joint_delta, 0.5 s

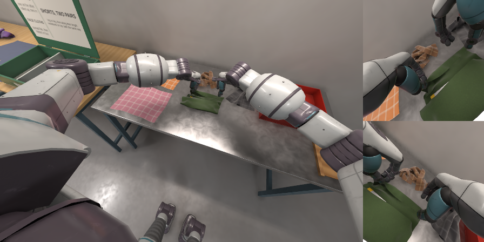R joints 81 24 -78 86 36 -61 51, 811 55 82, 3 2 -100, 95 30 4, 40, tips 21 28 153, 29 88 154, 6 88 154. L joints 79 49 -80 95 40 -53 53, 784 220 50, 1 -1 -100, -99 10 -1, 0, tips 22 -54 150, 28 -74 155, 6 -69 153. Torso joints 513. Base. Head 24 57. Camera 155 28 671, 49 22 -84, 41 -91 0

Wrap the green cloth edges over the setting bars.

R501500500501500499500501t500500500m500500500 L515514494529507485509500t503477490i501522492m501507496 E500500
